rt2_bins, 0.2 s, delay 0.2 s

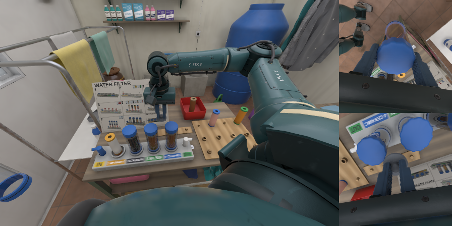R 406 -217 238, -1 0 -100, 57 82 0, 14. L 392 224 378, 0 0 -100, 100 6 0, 57. Base. Head -35 42. Camera 98 -47 565, 61 -42 -67, -57 -82 0

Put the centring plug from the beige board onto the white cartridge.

0 144 161 128 128 128 128 254 128 128 128 128 128 128 145 128 128 128 128 128
